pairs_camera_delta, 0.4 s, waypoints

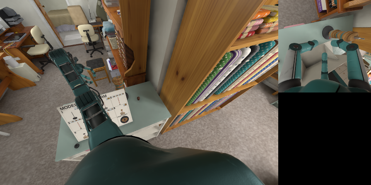R -349 -103 674, 40 33 86, 89 11 -45, 42, tips 0 -30 152, 25 15 152, -26 15 152. Base. Head -24 52. Camera 1543, 0 -61 -79

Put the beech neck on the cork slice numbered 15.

position x=-137 y=+84 z=-9 rotation rx=+6.4 ry=-10.5 rz=-12.3 grip=+1 thumb thumb_x=+0 thumb_y=+0 thumb_z=+0 index index_x=+0 index_y=+1 index_z=+0 middle middle_x=+0 middle_y=+0 middle_z=+0 | base forward=+0 left=+0 turn_left=+0.0
